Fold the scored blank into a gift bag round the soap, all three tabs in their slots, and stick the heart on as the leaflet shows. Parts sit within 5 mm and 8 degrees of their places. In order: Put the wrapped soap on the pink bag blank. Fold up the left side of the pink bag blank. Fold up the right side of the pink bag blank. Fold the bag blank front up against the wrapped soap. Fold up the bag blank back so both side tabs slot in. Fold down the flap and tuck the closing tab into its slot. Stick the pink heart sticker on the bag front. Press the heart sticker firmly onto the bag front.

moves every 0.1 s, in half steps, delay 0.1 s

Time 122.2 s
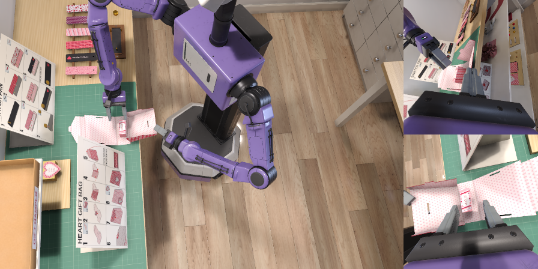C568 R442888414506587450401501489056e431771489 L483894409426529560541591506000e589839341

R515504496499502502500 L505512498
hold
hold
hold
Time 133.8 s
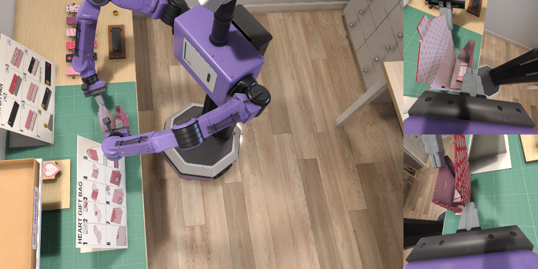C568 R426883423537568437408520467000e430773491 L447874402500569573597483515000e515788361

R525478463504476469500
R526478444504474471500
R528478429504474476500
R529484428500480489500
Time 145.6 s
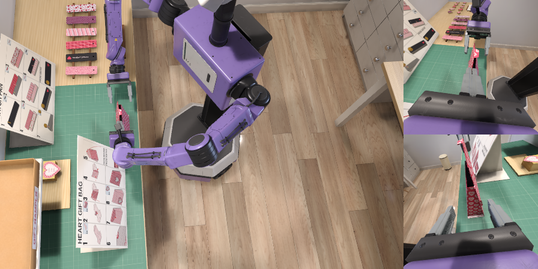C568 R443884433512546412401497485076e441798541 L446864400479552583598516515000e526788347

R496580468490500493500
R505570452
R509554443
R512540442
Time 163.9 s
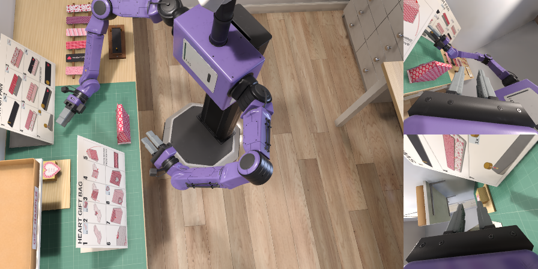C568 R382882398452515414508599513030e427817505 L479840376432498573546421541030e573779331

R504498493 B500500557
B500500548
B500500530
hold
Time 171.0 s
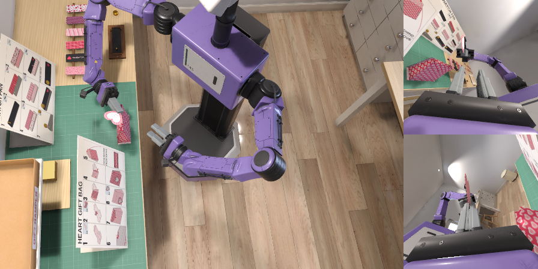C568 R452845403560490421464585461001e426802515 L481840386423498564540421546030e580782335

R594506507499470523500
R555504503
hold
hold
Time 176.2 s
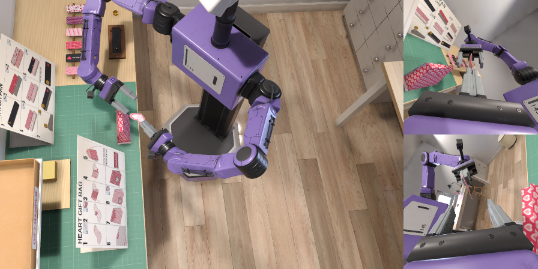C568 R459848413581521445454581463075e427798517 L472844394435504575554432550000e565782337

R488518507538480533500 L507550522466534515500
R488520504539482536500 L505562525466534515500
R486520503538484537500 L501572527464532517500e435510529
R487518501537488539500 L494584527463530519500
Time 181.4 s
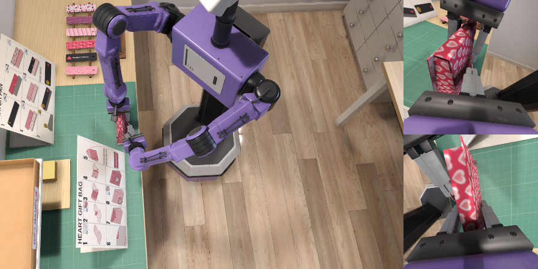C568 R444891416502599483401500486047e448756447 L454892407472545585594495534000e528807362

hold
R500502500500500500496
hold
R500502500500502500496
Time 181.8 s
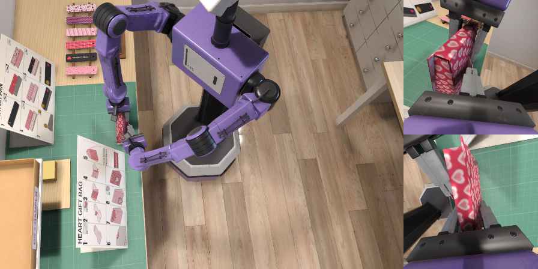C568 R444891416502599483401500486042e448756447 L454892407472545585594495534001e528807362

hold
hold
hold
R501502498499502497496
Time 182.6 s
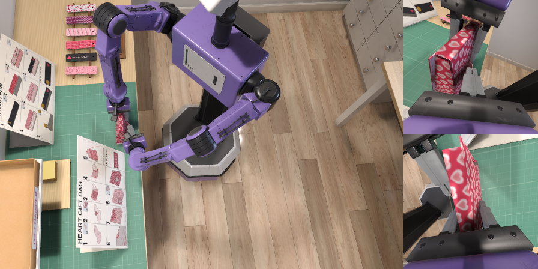C568 R444891416502599483401500486041e448756447 L454891407472545585594494534001e528807362

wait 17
R499502497500500500500
hold
hold
hold
hold
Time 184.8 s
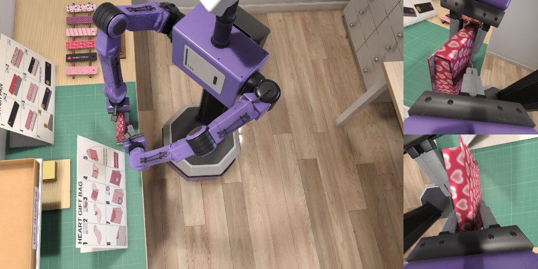C568 R444891416502599483401500486041e448756447 L454891407472545585594494534001e528807362

hold
hold
hold
hold
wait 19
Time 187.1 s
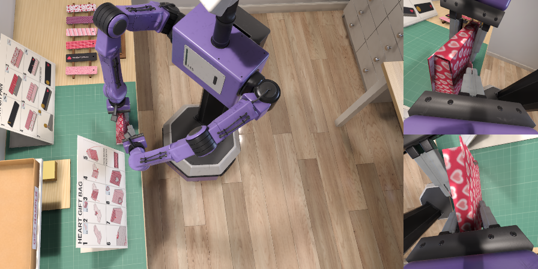C568 R444891416502599483401500486041e448756447 L454891406472545585594494534001e528806362

hold
hold
hold
hold
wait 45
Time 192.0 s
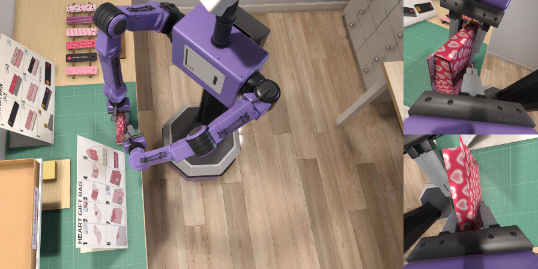C568 R444891416502599483401500486041e448756447 L454891406472545585594494534001e528806362

hold
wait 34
L500500500500500500515
L503500499
R500502500498500499496 L508498498
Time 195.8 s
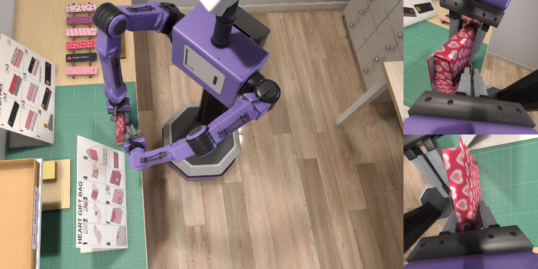C568 R444891415502599483401500486040e448756447 L454891407472545585594494534016e528807362

L513494492
R502502501500500500500 L517490485
L518484473
L519482465501500503500
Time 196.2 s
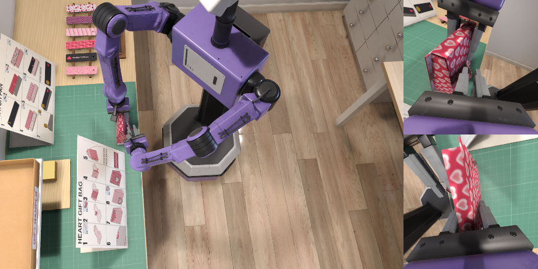C568 R444891415502598483401500487040e448756447 L456890405472545585594494534015e529804360

L514498476509496511500
L508518496518490519500
L502534516524486526500
L496538528524486526484
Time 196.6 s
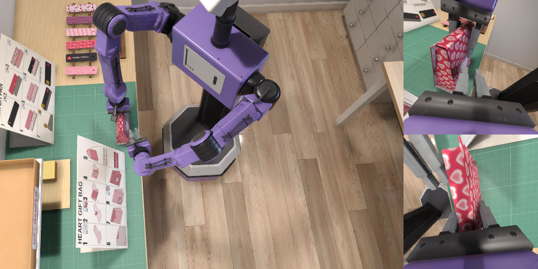C568 R444891415502598483401500487040e448756447 L458891402468539586593498536015e532805357

L489532538516488520500
L483526547509492511500
L477518545
L475514541
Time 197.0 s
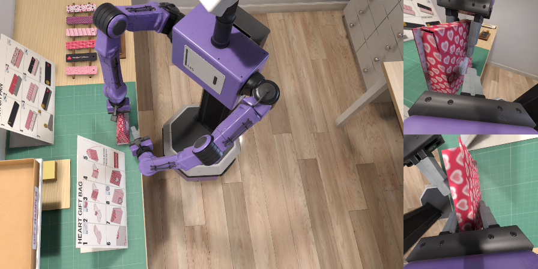C568 R444891415502598483401500487040e448756447 L456896409459527587591504541000e534818358

L474508528
L476504515500500500500
L484500499
L492496487
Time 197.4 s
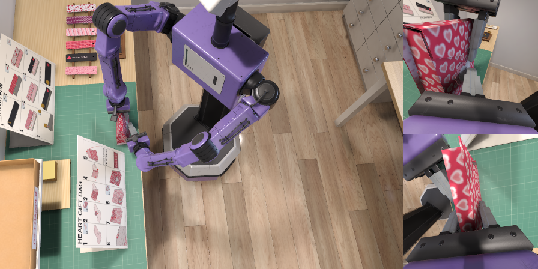C568 R444891416502599483401500487040e448756447 L452897412459527587591504541000e532820362

L496492478
L497490472
L498488467
L498490467
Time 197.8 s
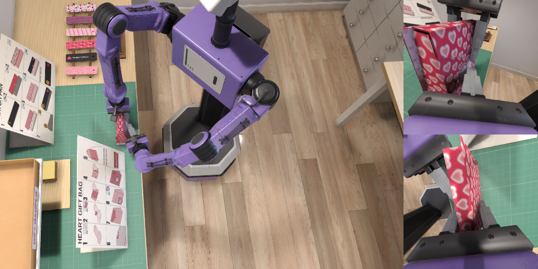C568 R444891415502598483401500487040e448756447 L452896410460527587591504541000e532820361

L498490467
L501490469
L510488471
L521488473
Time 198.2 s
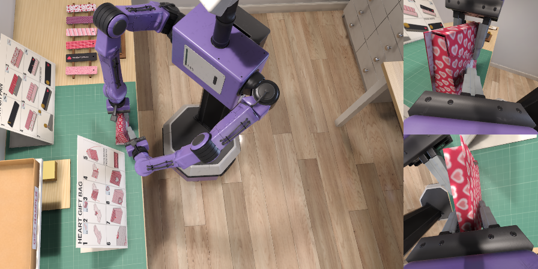C568 R444891415502598483401500487040e448756447 L453895405459527587591504541000e533819360

L534488477
L543488483
L537492488
L523494494
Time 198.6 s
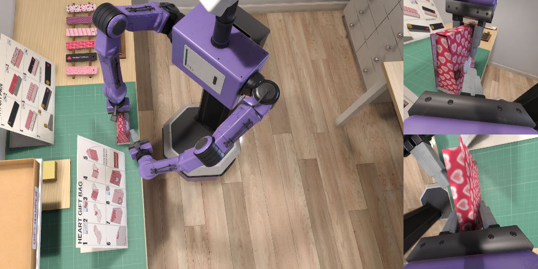C568 R444891415502598483401500487040e448756447 L457893403459527587591504542000e535816356

L511498498
hold
hold
hold
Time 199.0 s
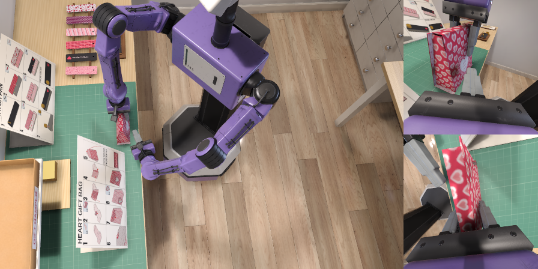C568 R444891415502598483401500487040e448756447 L459893402459527587591504542000e537814354

R500500500
hold
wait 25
R500500500500500500530 L510494478
L520486456
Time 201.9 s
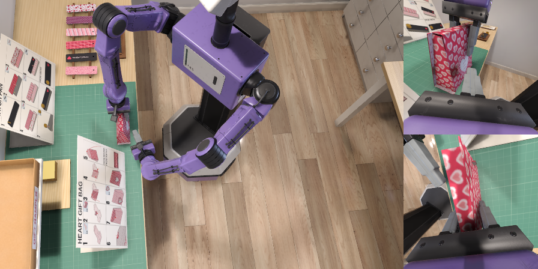C568 R444891415502598483401500487045e448756447 L459892402459527587591504542000e537814353

L524476439495500497500
L519470438488500492540
L508466445477498487500
R499496502 L497462450469498482500
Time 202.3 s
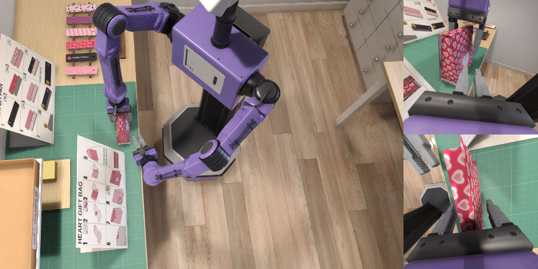C568 R444891415502599483401500487070e448756447 L463889393459532586591504542040e540808349

R498472506 L490458455464498478500
R498446511 L487458455461498476500
R498422513 L487456455461498476500
R501410517 L487458458461498479500
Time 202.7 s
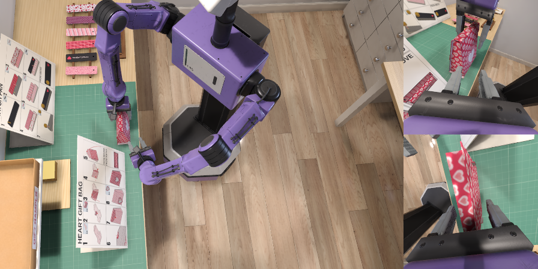C568 R444887416502598483401500487070e449753449 L461883386463550578591501542040e538796350

R498408518 L492468468472498484500
R491408518497502501500 L494480479482498491500
R467416514490512501500e512452594
R442424512481524499500e492468610 L499498497
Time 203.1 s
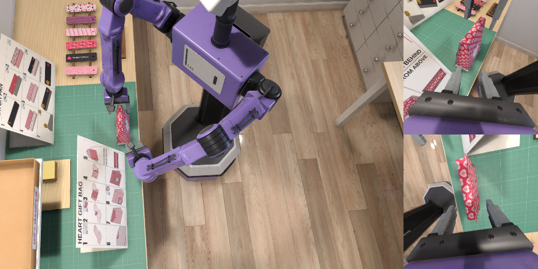C568 R443872419502598482401499487070e454743459 L460878382467564569590500543040e536784354

R421430510475532498500e478482620
R413436512472534498500e478492615
R434454509477526499500e487498585
R461474505e494500549 Le496498507
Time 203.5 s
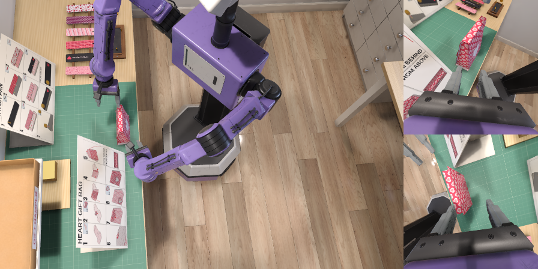C568 R430861421498595468400500504070e452738480 L460878382467564569590500543040e536783355

Re498500518
hold
hold
hold
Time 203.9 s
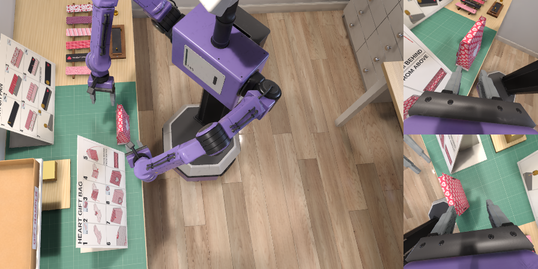C568 R429859421497594466400500507070e451739482 L460878381467564569590500543040e535782356

hold
hold
hold
hold
hold
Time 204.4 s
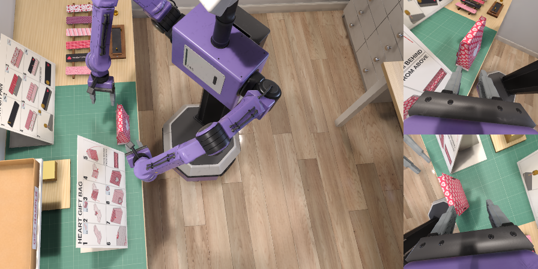C568 R428859421497594466400500507070e451739482 L460878382467564569590500543040e535782356

hold
hold
hold
hold
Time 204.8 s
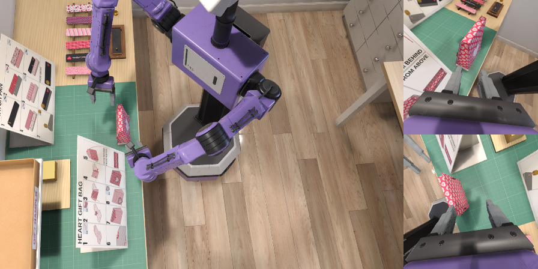C568 R428859421497594466400500507070e451739482 L460878382467564569590500543040e535782356

hold
hold
hold
hold
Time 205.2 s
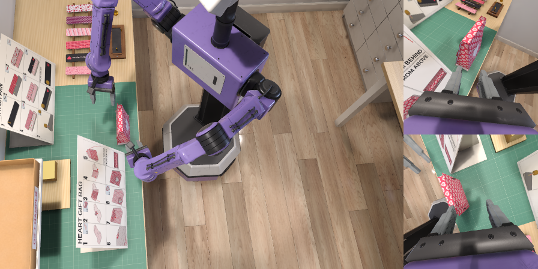C568 R428859421497594466400500507070e451739482 L460878382467564569590500543040e535782356

done
